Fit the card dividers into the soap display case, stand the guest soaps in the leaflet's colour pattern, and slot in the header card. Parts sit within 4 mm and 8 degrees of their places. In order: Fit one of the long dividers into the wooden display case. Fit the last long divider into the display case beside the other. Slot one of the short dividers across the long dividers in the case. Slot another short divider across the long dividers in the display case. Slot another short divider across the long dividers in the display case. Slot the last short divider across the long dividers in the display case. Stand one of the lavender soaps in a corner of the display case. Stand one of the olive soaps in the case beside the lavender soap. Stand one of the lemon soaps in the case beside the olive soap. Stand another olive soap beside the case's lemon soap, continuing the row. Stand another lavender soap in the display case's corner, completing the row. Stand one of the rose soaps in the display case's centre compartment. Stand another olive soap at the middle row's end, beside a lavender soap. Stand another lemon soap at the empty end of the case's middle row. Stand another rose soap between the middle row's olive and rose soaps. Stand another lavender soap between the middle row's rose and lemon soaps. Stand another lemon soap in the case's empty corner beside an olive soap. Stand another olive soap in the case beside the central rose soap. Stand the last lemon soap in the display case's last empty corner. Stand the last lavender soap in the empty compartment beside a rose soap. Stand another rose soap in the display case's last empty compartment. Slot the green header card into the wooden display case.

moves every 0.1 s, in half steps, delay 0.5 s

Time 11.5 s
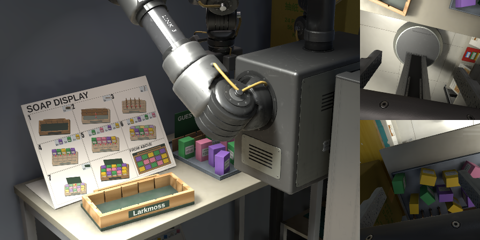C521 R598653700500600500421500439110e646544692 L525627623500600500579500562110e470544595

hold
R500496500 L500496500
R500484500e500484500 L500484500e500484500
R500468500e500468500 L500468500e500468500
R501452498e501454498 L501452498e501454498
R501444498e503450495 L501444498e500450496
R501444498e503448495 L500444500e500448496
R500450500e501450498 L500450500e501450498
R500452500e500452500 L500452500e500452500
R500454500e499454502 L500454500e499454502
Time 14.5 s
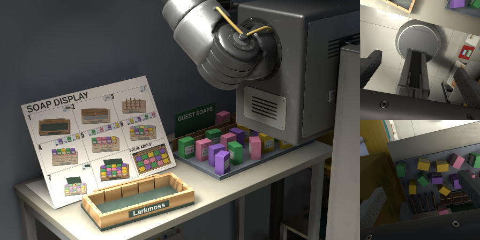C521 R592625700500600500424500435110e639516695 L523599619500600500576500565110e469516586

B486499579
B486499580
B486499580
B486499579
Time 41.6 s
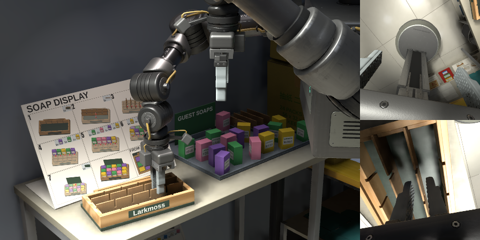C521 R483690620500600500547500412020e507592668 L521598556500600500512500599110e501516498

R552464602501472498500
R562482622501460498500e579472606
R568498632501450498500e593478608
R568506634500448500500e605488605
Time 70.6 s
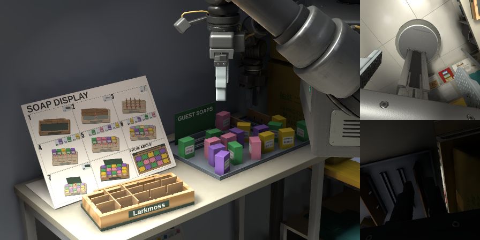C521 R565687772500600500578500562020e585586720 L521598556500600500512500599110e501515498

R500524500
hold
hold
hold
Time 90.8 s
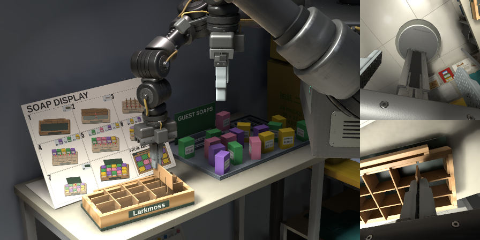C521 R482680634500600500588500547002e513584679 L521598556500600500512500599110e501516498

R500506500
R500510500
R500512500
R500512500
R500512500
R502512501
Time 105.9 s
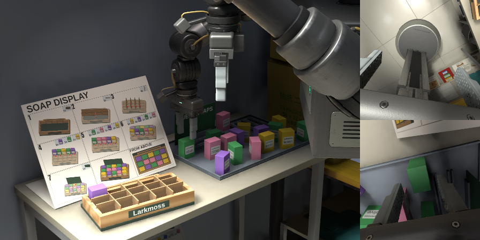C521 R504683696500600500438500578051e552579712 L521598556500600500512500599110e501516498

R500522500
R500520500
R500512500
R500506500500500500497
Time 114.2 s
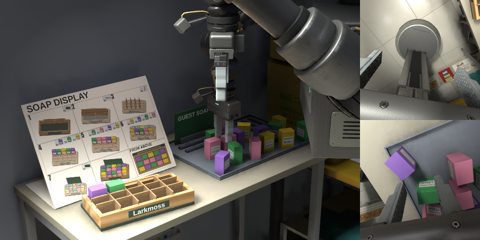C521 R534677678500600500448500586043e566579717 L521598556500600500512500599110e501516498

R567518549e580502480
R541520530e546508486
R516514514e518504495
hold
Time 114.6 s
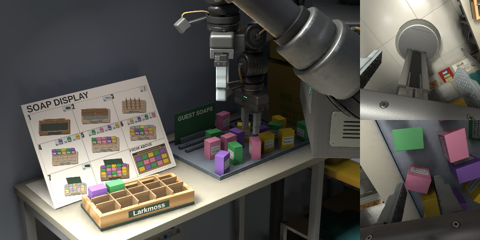C521 R559679697500600500447500585043e608580719 L521598556500600500512500599110e501516498

hold
hold
R496510498
R496520500
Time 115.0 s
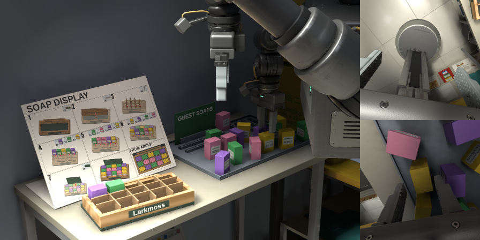C521 R569682704500600500446500584043e619580716 L521598556500600500512500599110e501516498

R497530501
R499530502e474494508
R500520500
R500508500
hold
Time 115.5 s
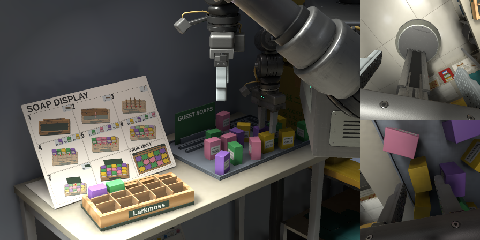C521 R568683704500600500446500584043e617580717 L521598556500600500512500599110e501516498

hold
hold
R500500500502500501495
hold
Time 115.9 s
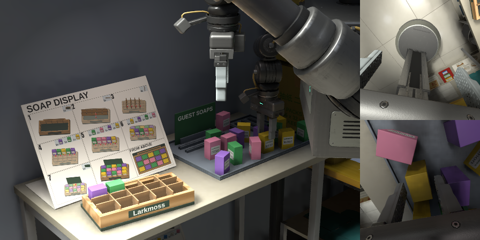C521 R568688704501600500446500584043e614579718 L521599556500600500512500599110e501516498

R501500498500500500500
hold
R500500500500500500495
hold
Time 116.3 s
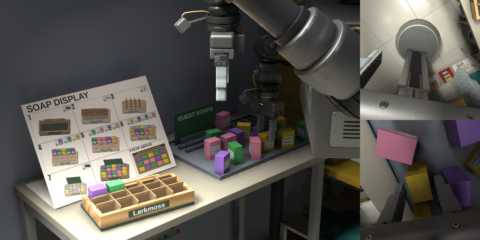C521 R568688704500600500446500584043e614579718 L521598556500600500512500599110e501516498

R500500500500500500495
hold
R500498500500500500495
hold
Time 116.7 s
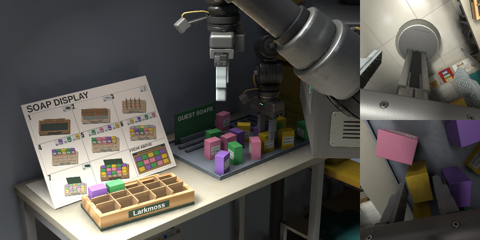C521 R568688704500600500446500584033e614579718 L521598556500600500512500599110e501516498

R501492498
R501478498
R499450497
R498418499
R494402495
R484406486
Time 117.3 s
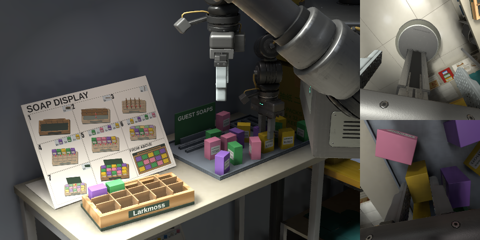C521 R568688704500600500446500584029e614579718 L521598556500600500512500599110e501516498

R463424471
R434442451498502499500
R406462432
R391482418
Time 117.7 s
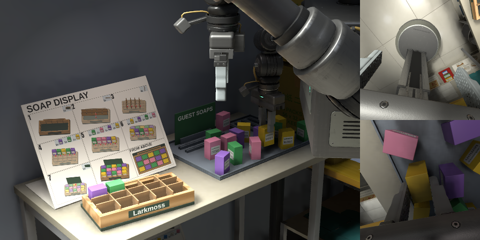C521 R568680704500600500446499584029e619578716 L521598556500600500512500599110e501516498

R383496410501502498500
R381502406
R379504405500504500500e313494480 Le500500500
R381506406e318472463 Le500500500
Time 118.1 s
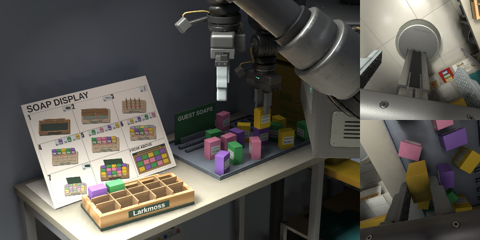C521 R562664699499600500447499585029e616577717 L521598556500600500512500599110e501516498

R381504411499504502500e326452447
R383504411e339460433
R381502411
R381504411499502502500
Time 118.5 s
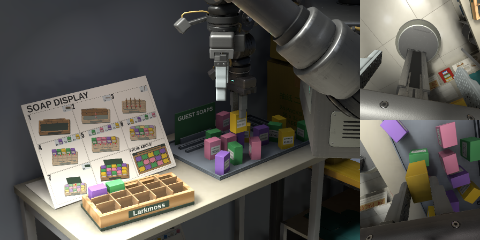C521 R540662683500600501448500585029e584578720 L521598556500600500512500599110e501516498

R382504409
R381504411500504500500
R382506409
R381506411
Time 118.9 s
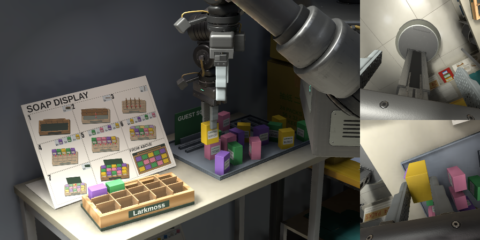C521 R515664663500600500450500586029e543571707 L521598556500600500512500599110e501515498

R386508413501502503500e419504391
R393512421
R416518438
R444520458
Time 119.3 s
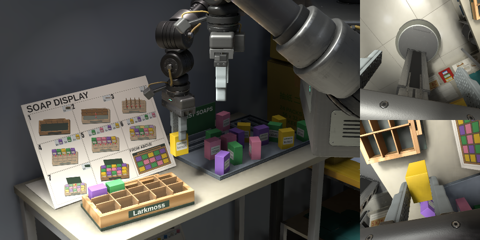C521 R492665646501600500452500588029e520572689 L521598556500600500512500599110e501515498

R472516480
R491510496
hold
hold
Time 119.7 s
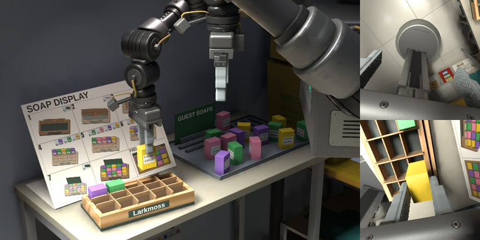C521 R473666631501600500453500588029e509573673 L521599556500600500512500599110e501515498

R500498500
R500500500
R500510500
R501524503501502498500
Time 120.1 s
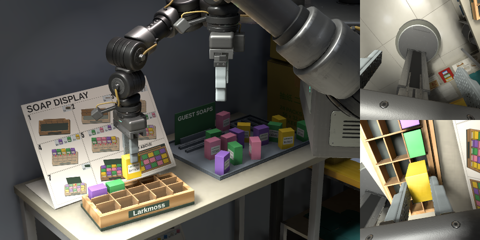C521 R465670625500600500453500588029e504576665 L521598556500600500512500599110e501515498

R501544503
R501558503
R502564501502500501500
R499556502
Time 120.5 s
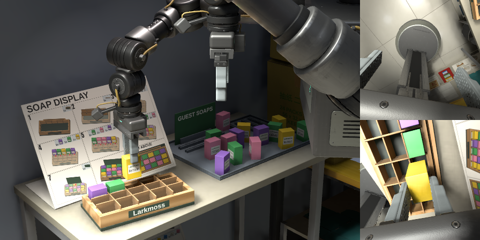C521 R465670626500600500453500588029e504576665 L521598556500600500512500599110e501515498

R500542500
R500530500
R500516500
hold
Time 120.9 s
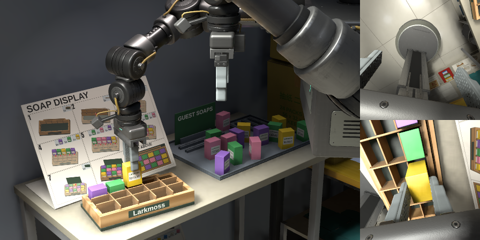C521 R465677626501600501453500589029e504581663 L521598556500600500512500599110e501515498

hold
hold
R500502500500500500515
hold
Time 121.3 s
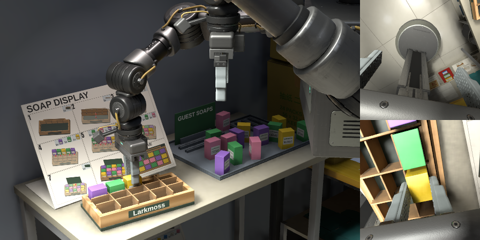C521 R465686626501600501453499588029e504587661 L521598556500600500512500599110e501515498

hold
hold
R500496500
R502484501
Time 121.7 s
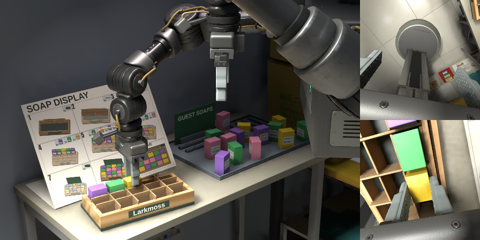C521 R465687626500600501453499588029e504587661 L521598556500600500512500599110e501515498

R502472501
R508458506
R520452518
R539456543
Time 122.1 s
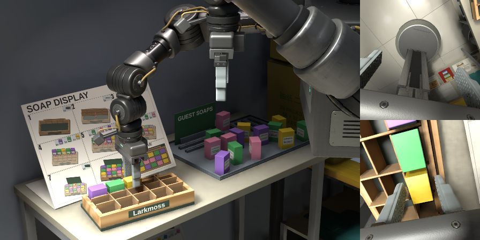C521 R465687626500600501453499588044e504587661 L521598556500600500512500599110e501515498

R561468567
R580482589498498499500e557474600
R590494600e571482607
R593500603
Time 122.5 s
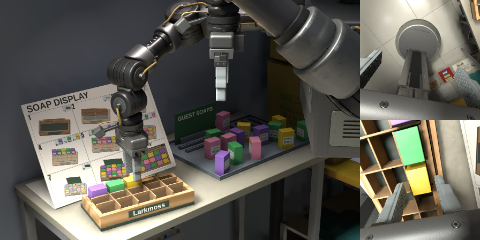C521 R466681627500600501453499588044e504584663 L521598556500600500512500599110e501515498

R592504605
R587504605
R586506609501498498500
R582506612
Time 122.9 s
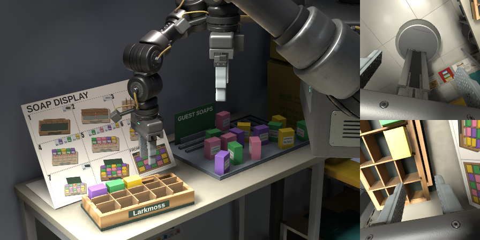C521 R480676643500600501452499588044e515578683 L521598556500600500512500599110e501515498

R581504615500498500500
R575504617
R574504619
R570506619500498500500e608496542
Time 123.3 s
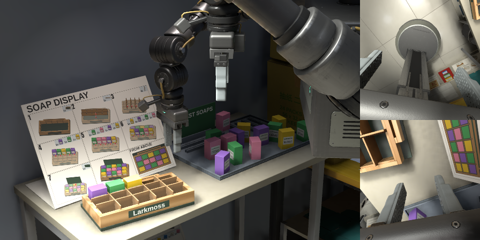C521 R495676660500600501452499588044e529578697 L521598556500600500512500599110e501516498

R569508616
R562512609
R555516594
R537518566
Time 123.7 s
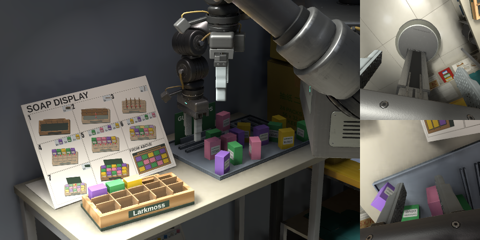C521 R510677683500600501451499587044e551578712 L521598556500600500512500599110e501516498

R521518539
R508512517
hold
hold
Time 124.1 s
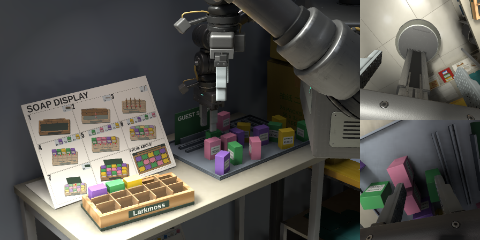C521 R522679705500600500450500587044e571578719 L521598556500600500512500599110e501516497

hold
hold
R498510499
R495522497500502500500
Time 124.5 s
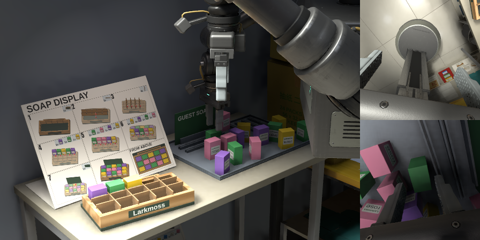C521 R526682712500600500450500587044e577579720 L521598556500600500512500599110e501516498

R496530498
R496530498500502500500
R500520500
hold
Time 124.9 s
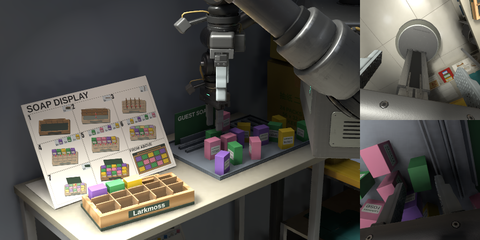C521 R527682712500600500450500587044e577579720 L521598556500600500512500599110e501516498

hold
hold
hold
R498500499500500500495
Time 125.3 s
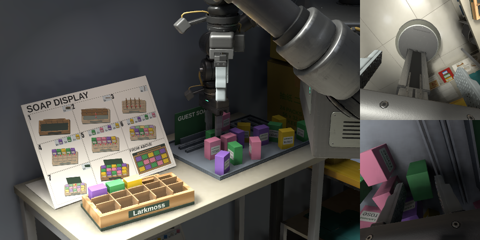C521 R526688712500600500451500587044e575581719 L521598556500600500512500599110e501516498

hold
hold
R500498500500500500495
hold
R500500500500500500495
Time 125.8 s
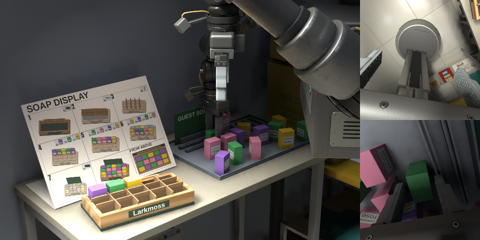C521 R526688712500600500451500587044e574581719 L521598556500600500512500599110e501516498

hold
R500500500500500500495
hold
hold
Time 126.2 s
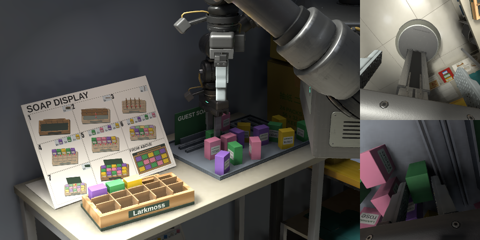C521 R526688712500600500451500587034e574581719 L521598556500600500512500599110e501516498

R500492500
R501478498500500500505
R501456498
R499434497
R492426485
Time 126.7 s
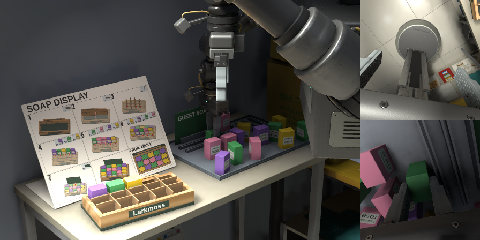C521 R526688712500600500451500587029e574581719 L521598556500600500512500599110e501516498

R479432464
R458448434e456478495
R437462404e419476484
R425476383e389476472
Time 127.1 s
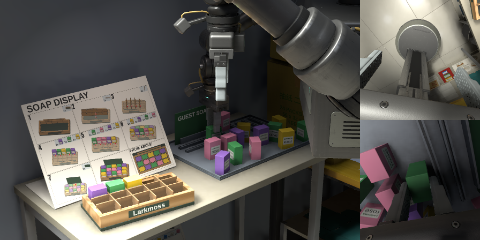C521 R526681712500600500451500587029e577579720 L521598556500600500512500599110e501516498

R421486372
R420490369498502499500
R420492369
R423494373
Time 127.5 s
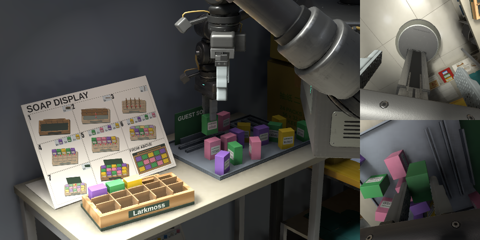C521 R521671704499600500451499587029e576576719 L521598556500600500512500599110e501516498

R421494372
R420494369e384498412
R420494369e389494401
R422496375501502503500
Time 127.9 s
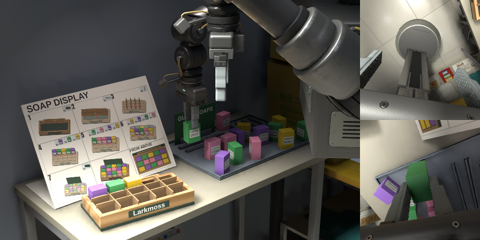C521 R504668676500600500452500588029e547573710 L521598556500600500512500599110e501516498

R428502386
R442510408
R464516441
R481514469
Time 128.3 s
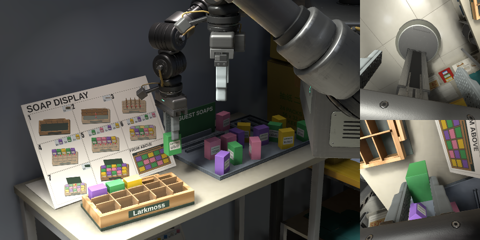C521 R490667655501600500452500588029e530573698 L521599556500600500512500599110e501516498

hold
hold
R502500501
hold
